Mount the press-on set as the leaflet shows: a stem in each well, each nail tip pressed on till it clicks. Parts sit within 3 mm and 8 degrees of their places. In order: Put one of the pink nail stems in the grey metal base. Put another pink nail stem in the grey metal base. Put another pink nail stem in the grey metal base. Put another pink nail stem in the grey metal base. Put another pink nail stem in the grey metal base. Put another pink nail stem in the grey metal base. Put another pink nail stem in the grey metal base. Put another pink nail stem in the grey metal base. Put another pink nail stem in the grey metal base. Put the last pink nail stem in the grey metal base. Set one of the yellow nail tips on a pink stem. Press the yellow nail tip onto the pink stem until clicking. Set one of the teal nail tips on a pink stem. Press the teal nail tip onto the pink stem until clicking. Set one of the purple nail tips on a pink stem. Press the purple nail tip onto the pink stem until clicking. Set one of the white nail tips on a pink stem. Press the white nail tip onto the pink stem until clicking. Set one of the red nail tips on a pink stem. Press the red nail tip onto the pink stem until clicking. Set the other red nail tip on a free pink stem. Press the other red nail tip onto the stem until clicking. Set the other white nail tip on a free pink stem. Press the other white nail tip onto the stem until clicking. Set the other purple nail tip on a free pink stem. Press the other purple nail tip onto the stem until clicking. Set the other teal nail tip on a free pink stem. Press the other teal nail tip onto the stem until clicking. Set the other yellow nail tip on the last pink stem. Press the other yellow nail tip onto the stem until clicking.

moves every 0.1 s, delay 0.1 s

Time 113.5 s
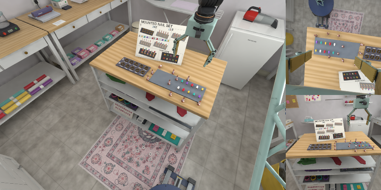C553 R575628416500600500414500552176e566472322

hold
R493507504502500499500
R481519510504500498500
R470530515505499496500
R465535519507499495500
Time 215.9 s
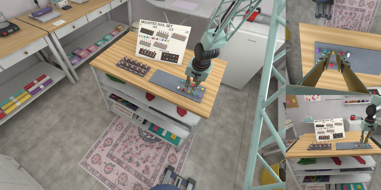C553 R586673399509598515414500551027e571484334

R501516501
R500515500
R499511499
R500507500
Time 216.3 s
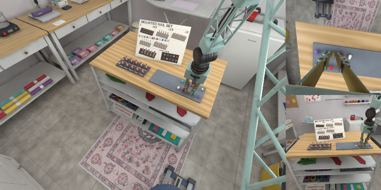C553 R586679399509598515414500551027e572488338

R500503500
hold
R500501500500500500473
hold
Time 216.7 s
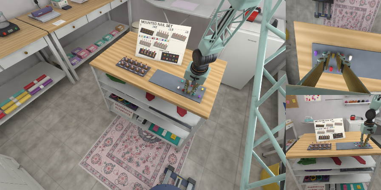C553 R586681399509598515414500551027e572490339

hold
hold
hold
hold
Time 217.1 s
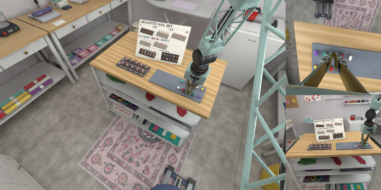C553 R586681399509598515414500551009e572490339

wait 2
R500482500
R498463501
R489452507
R479458517
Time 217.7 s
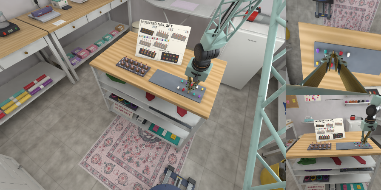C552 R584669400509598517414499551009e570481332

R466473527
R458486533
R453498536
R452501537
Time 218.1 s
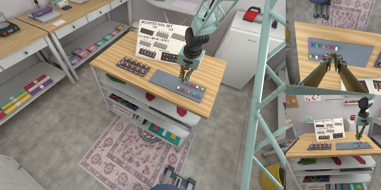C553 R569661412509599514414501551009e559481332

R453500537
R453502536
R453501536
R452501536
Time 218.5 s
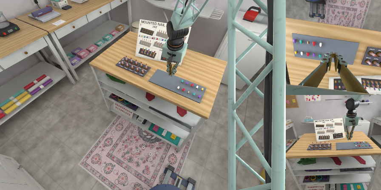C553 R552661425510599513414501551009e550486337

R453500537
R453501536
R453501537
R453501536
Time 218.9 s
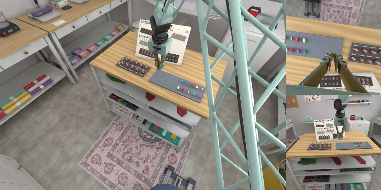C553 R530661442510599513414501551009e535498345

R453501536
R453501536502500501500
R454501536
R453501536
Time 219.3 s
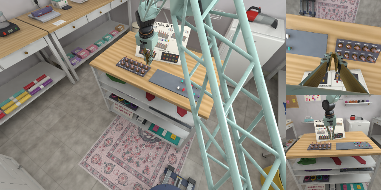C553 R510661457509599513414501552009e524510351

R454501537
R453501537
R454501537
R454501536
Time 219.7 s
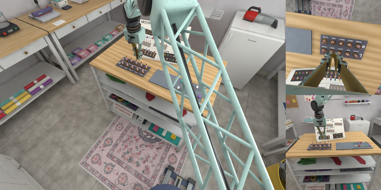C553 R491661472509599513414502552009e513528358

R458502534
R462502531
R467504527
R473507523
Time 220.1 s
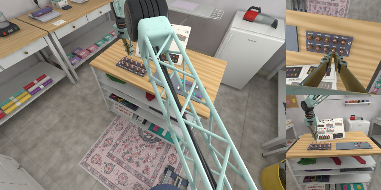C553 R476661483509599513414501552009e506546363

R478511519502500500500
R485513513
R493515507
R499511503
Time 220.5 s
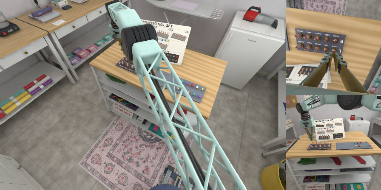C553 R468665489509599514414501552009e501569366

R501504502
hold
hold
hold
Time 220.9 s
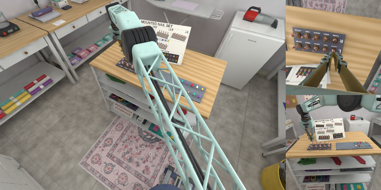C553 R468667490509598515414500552009e500571367

R501506500
R501511501
R500513501
R500510501
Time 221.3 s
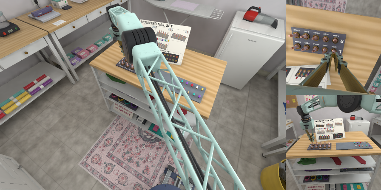C553 R468670490509598515414500552009e501573367

R500507500
R500505500
hold
R500502500500500500516
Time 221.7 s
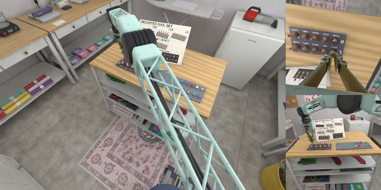C553 R468672490509598515414500552009e500573367

hold
hold
hold
hold
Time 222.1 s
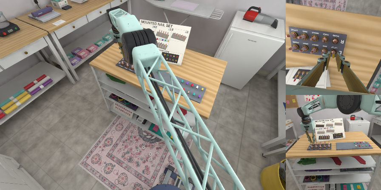C553 R468672490509598515414500552026e500573367

hold
hold
R501493502
R502487504
R504487508
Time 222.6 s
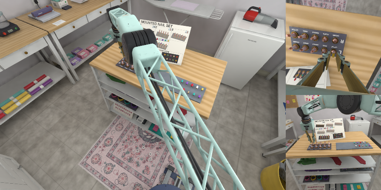C553 R468670490509598515414500552026e501573367

R506493509e505551506
R505499506500500500474e502546506
Re501523503
hold
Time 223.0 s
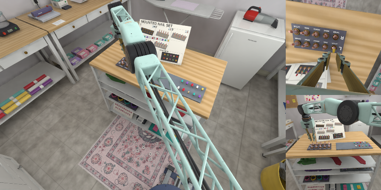C553 R470666493509598515414499552026e502587369

hold
hold
hold
hold
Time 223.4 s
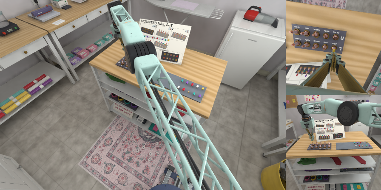C553 R470666493509598515414500552000e502587369

R500503499
R500505500e499494501
R500506500
R500504501e500508502
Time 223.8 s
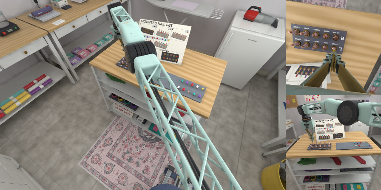C553 R470668493509598515414500552000e502587369

Re500518502
R500504501
hold
R500501500500500500500
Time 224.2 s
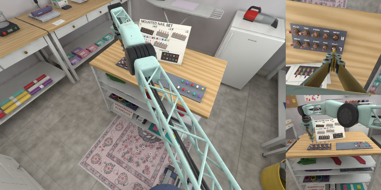C553 R470668493509598515414500552000e501590369

hold
hold
R500504501e500496499
R501506501e501494500
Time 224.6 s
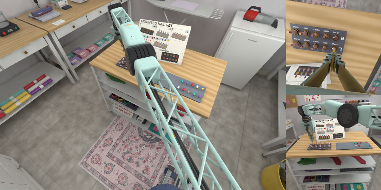C553 R470669493509598515414500552000e502590369

R501509501e500494500
R500511501
hold
R500510501
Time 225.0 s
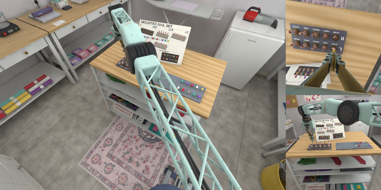C552 R470670493509598515414500552000e502588369

R500506500e499509501
R500502500e500513501
R500501500e499511500
hold
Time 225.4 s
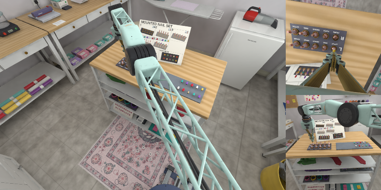C553 R470670493509598515414500552000e502590369

hold
hold
R500504500e501496500
R500506500e500492500
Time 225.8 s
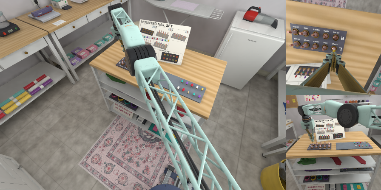C553 R470670493509598515414500552000e502591369

R501510501
R501513501
R501514501e499508501
R500513501
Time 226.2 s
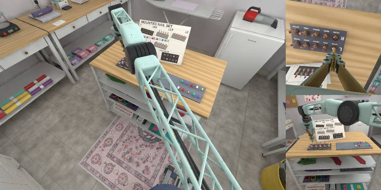C552 R470670493509599515414500552000e502588369

R500507501
R500502500e500505501
R500501500e498507500
Re499504500
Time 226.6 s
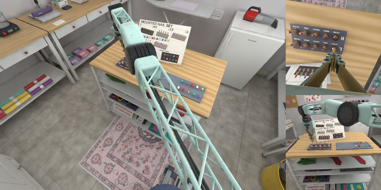C553 R470669493509599515414500552000e502589369

hold
hold
hold
R500498500
R500496500500500500520
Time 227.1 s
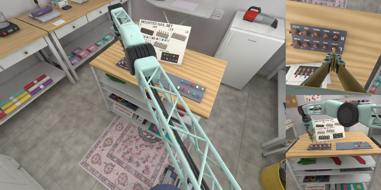C553 R470669493509598515414500552000e502590369

R500496500e500501500
hold
hold
hold
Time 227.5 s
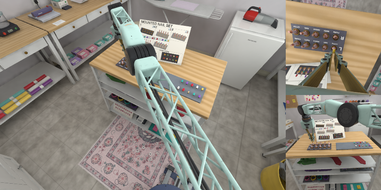C553 R470668493509598515414500552017e502590369

hold
R499500500e499495499
R498501498e498472498
R496501495
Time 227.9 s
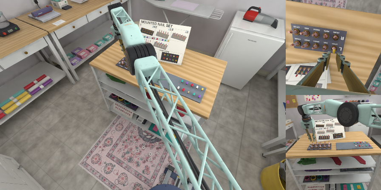C553 R470669493509598515414500552026e502590369

R495502492
R496505493
R497508495
R498508497
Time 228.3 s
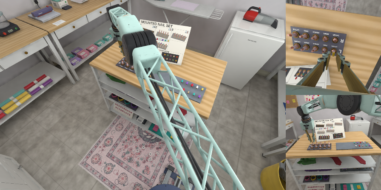C553 R468671490509598515414500552026e500573367

hold
hold
hold
R501501500500500500474
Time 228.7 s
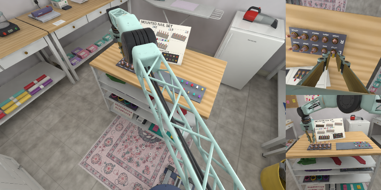C553 R468672490509598515414500552026e500572367

hold
hold
hold
hold
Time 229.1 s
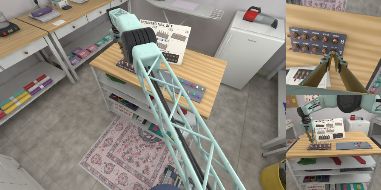C553 R468672490509598515414500552011e500572367

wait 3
R500498500
R500496500
hold
hold
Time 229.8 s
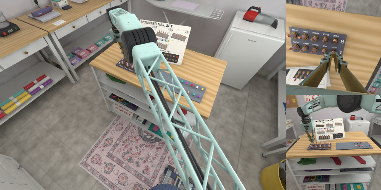C553 R468671490509598515414500552010e500572367

hold
hold
hold
R499502500
R500504500
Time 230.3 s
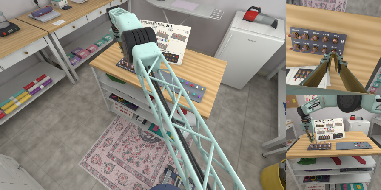C553 R468671490509598515414500552010e500571367

hold
R500501500500500500516
hold
hold
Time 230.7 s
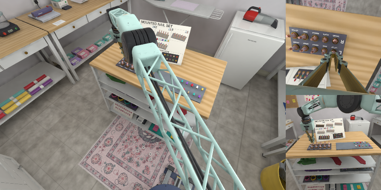C553 R468672490509598515414500552012e500572367

hold
hold
hold
R505484497
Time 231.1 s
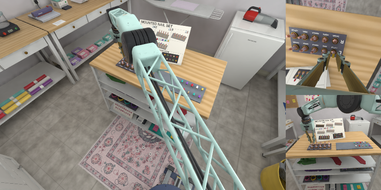C553 R468672490509598515414500552026e500572367

R511471494
R521469488
R528485484
R532496481500500500500
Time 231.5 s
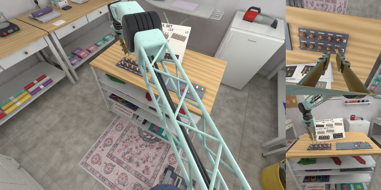C553 R476663485509598516414500552026e505551364

R537495477
R544497473
R550499471499500499500
R550499470499500499500
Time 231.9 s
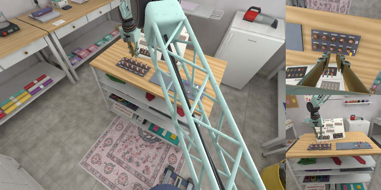C553 R493663475509598518414499551027e514528358

R550498470499500499500
R550499470499500499500
R551499471
R551500471
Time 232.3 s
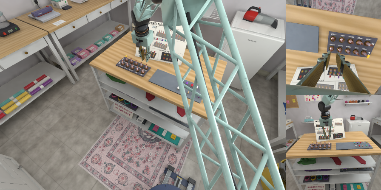C553 R514662462510598519414498551026e526511352

R551499471499501499500
R550500471
R550499470499500498500
R551500471
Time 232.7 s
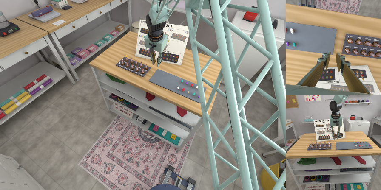C553 R532662452510597520414498551026e535503348

R551500470
R550500471499500499500
R551500471
R551500471
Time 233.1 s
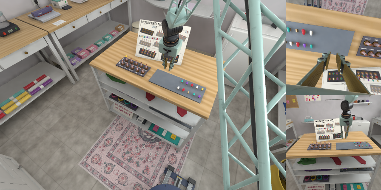C553 R553662439510597521414498550026e547494343

R550502471499501498500
R548504472
R538514477
R527523485499500499500
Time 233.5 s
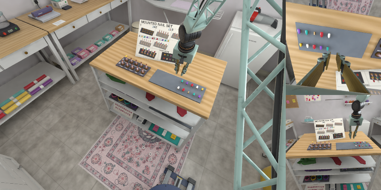C553 R573663428511597521414499551026e559488338

R513526493
R505520497
R500511499
R499504500
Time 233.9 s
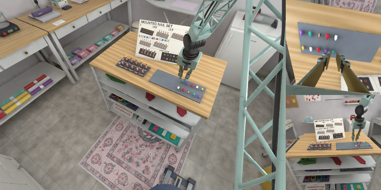C553 R579673424512597521414499551026e564492341

hold
hold
hold
R501507501
R501513501
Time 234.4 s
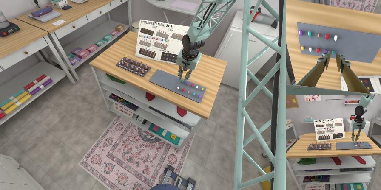C553 R578673424512597521414500551026e564493342

R501517501
R500515500
R500511500
R500508500
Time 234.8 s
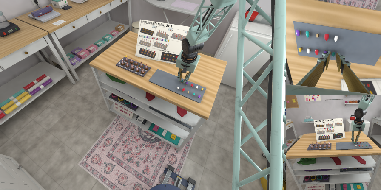C553 R579679425512597520414500551026e564497345

hold
hold
R500500500
R500501500500500500474
R500501500
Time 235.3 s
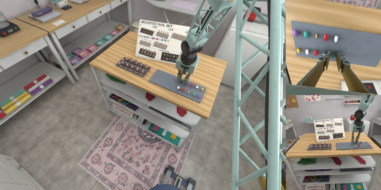C553 R579681425512597521414500551026e564498346

hold
hold
hold
hold
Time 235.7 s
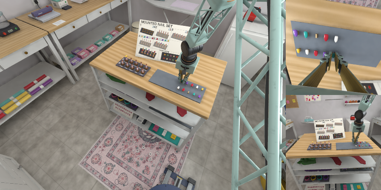C553 R579681425512597521414500551012e564498346

hold
hold
R500483500
R499466501
R491454504
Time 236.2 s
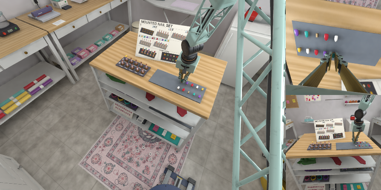C553 R579677425512597521414500551011e564497345

R481457511
R467471519
R457484525
R452497529
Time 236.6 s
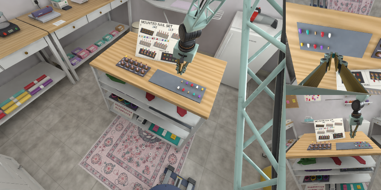C552 R569662430512597520414500551011e559488339

R451500529501500500500
R451501528
R451501528
R451500528
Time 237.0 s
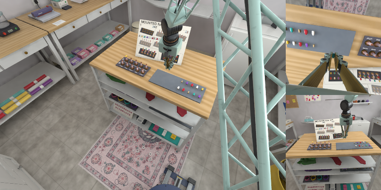C553 R547661443513597520414501551011e543495344

R451500529
R452500529
R452501528
R452501528
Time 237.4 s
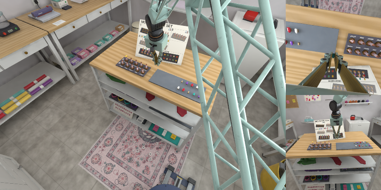C553 R529661454513597519414501551011e535502347

R452501528
R452501529
R451500529
R452500528
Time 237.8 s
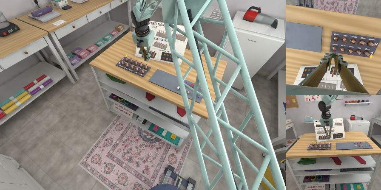C553 R509661465513597519414501551011e523513352

R452501528502500501500
R452501528
R454502528
R462506524
